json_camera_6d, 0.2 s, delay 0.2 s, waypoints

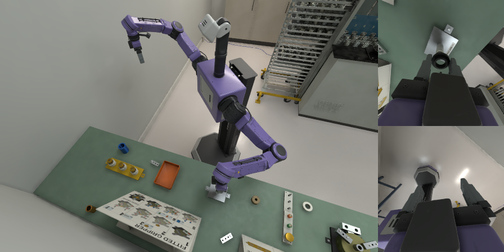R -327 -466 1138, 7 58 81, -34 -75 56, 94. L 162 319 888, 7 58 81, 8 -81 58, 44. Base. Camera 1021, -7 -58 -81
{"right": {"position": [-0.327, -0.466, 1.138], "rotation": [-0.937, 0.315, -0.150, -0.343, -0.750, 0.565], "gripper": 0.094}, "left": {"position": [0.162, 0.319, 0.888], "rotation": [-0.995, -0.026, 0.100, 0.079, -0.814, 0.575], "gripper": 0.044}, "base": [0.000, 0.000, 0.000]}

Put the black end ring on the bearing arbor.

{"right": {"position": [-0.328, -0.465, 1.138], "rotation": [-0.937, 0.315, -0.150, -0.343, -0.751, 0.565], "gripper": 0.094}, "left": {"position": [0.157, 0.335, 0.905], "rotation": [-0.994, -0.030, 0.106, 0.086, -0.813, 0.576], "gripper": 0.034}, "base": [0.000, 0.000, 0.000]}
